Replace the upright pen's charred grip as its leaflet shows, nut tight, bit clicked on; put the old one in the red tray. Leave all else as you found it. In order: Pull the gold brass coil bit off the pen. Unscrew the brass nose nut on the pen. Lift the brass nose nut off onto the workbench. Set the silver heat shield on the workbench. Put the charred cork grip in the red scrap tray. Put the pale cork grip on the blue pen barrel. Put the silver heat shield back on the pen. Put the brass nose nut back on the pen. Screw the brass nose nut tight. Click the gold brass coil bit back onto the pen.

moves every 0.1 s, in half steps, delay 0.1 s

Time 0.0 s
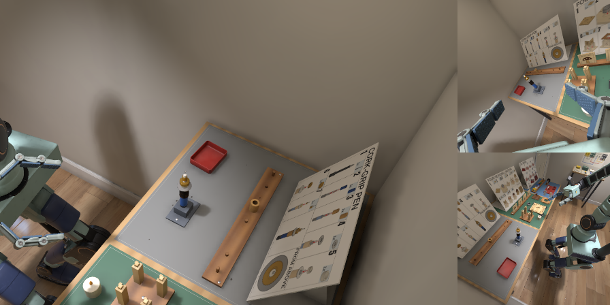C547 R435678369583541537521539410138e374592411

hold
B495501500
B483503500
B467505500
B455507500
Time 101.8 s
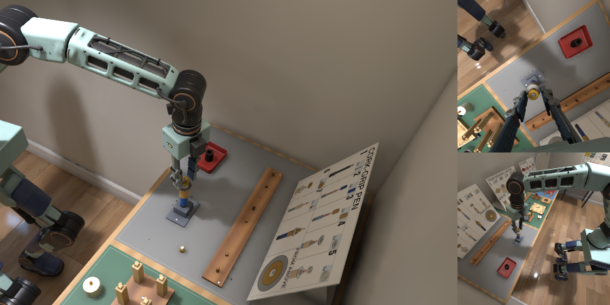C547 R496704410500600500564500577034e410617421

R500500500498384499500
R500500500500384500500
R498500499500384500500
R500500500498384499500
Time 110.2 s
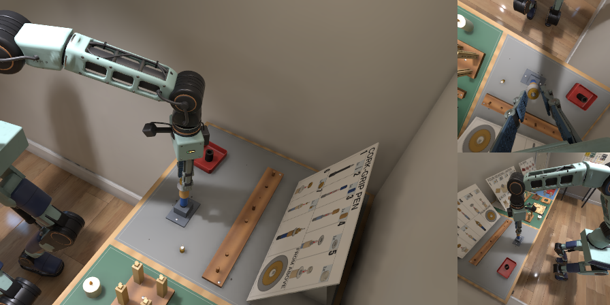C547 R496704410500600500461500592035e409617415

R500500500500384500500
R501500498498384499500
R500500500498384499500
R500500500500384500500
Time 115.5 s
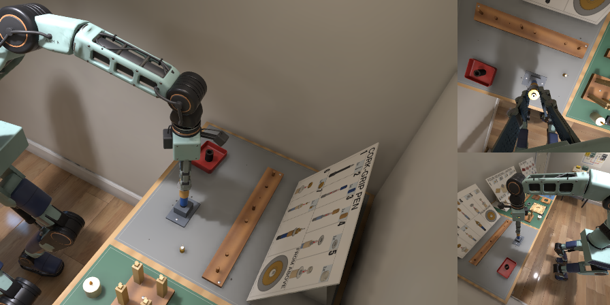C547 R496704409500600500494500400025e412621435

R502504501500508500500
hold
hold
hold
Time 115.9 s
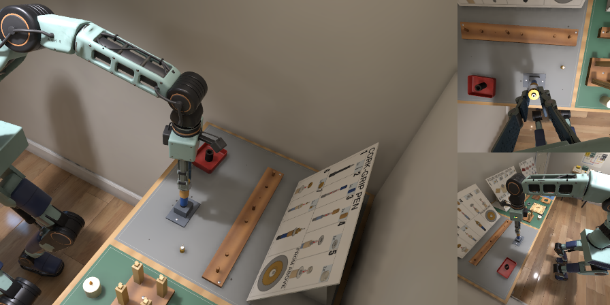C547 R496704410500600500486500401024e412621435

R500502500502510501500
R500502500502518501500
R500502500500514500500e502502510
hold
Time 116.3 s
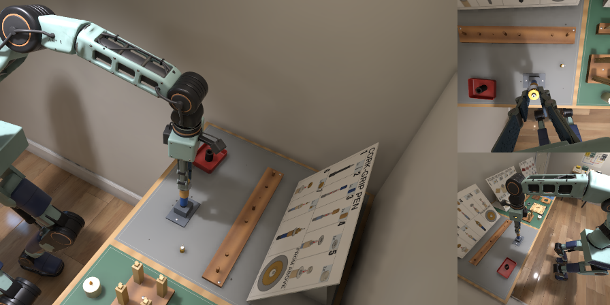C547 R496704409500600500479500402024e413622435

hold
hold
R499502502502500501512
hold
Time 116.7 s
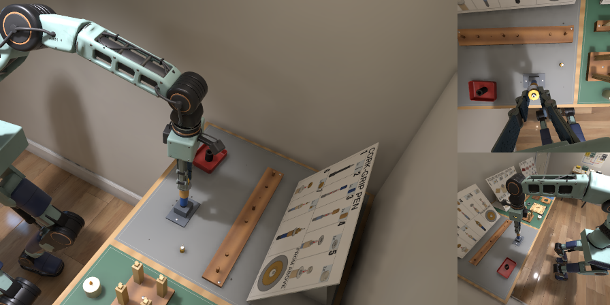C547 R496704410500600500477500403025e413622436

hold
hold
R501498498
R501494498
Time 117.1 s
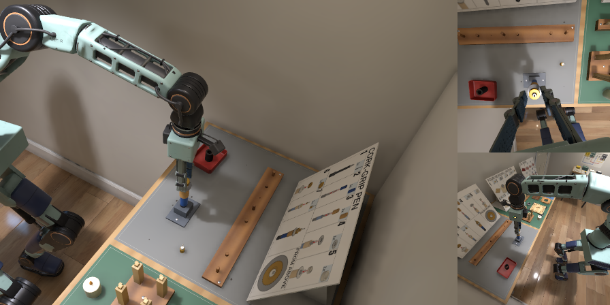C547 R496704410500600500477500403036e413622436

R498482496
R496466489
R491458471498498493491
R486462449499494483500
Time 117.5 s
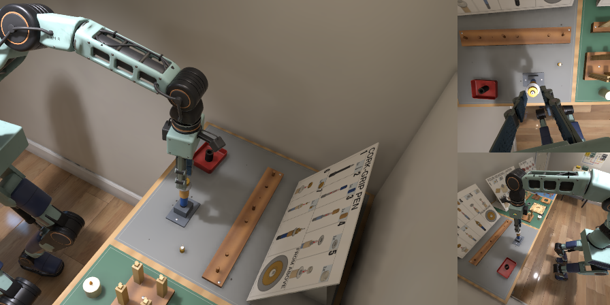C547 R495699408500600500477500403036e412621435

R478470431499488473500
R477482417499486467500
R478502418497486466500
R480524428497486466500
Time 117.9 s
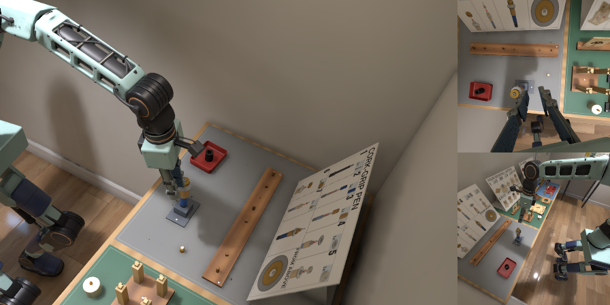C547 R490695390524597501488504401027e397607429

R486544443497486466500
R488558456499484465500
R494568471499484465500
R497568479497486466500
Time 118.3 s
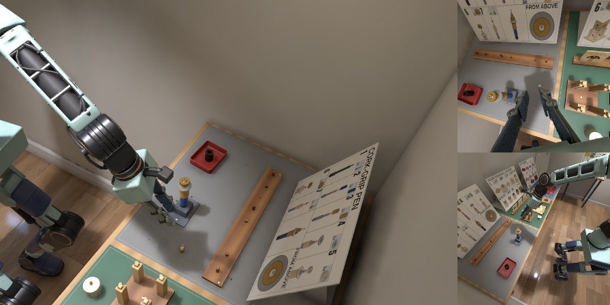C547 R488705381545589504499505400027e391603422

R499568486496488468500
R498568490498488469500
R498566493499488473500
R501558496500490476500
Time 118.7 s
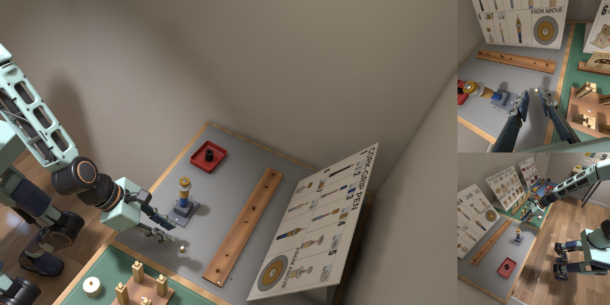C547 R487722378565576508510502401027e390605406

R504548498498492480500
R501532498498496487500
R503516500500498494500
hold
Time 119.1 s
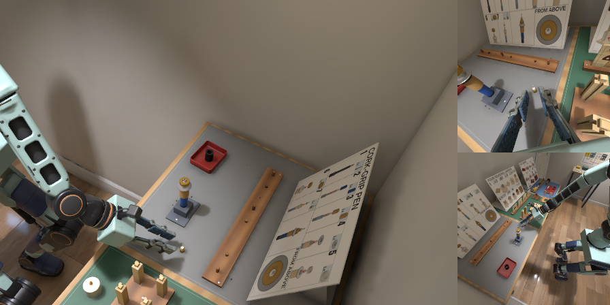C547 R487729378572569510514500401027e395609400

hold
hold
R500500500
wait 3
R502502501500500500497
R507506501
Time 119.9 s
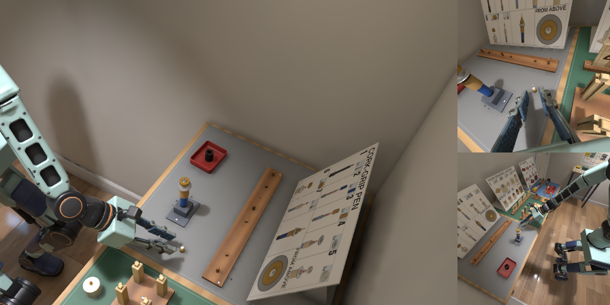C547 R487729378572569510514500401027e395609400

R516516503
R525524505
R529528503
R526526504
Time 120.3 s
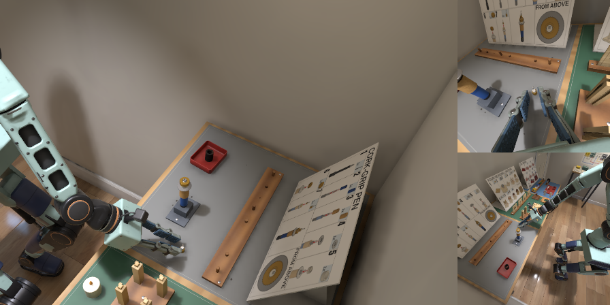C547 R492734378572569511514500401024e400613399

R519516503
R511508502
hold
R500502500
